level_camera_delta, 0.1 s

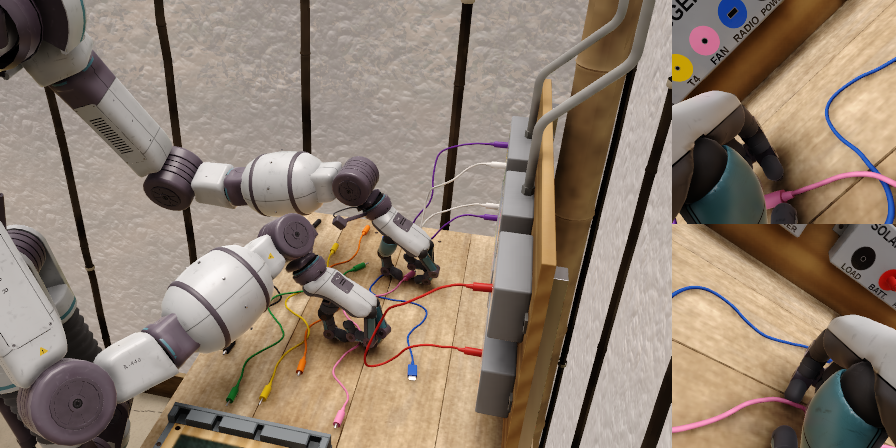R 38 870 979, 5 100 -6, 92 -7 -38, 12, tips 24 35 133, 26 81 135, 9 55 93. L 162 872 1188, 10 99 7, -91 6 41, 13, tips 24 -34 133, 26 -81 135, 9 -55 92. Base. Camera 872, 0 52 85, 100 0 0

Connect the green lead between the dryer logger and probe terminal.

R500498500500500500499t500499500i500500500m500500500 L502488504500500500501t500500501i500500500m500500500 B500500500
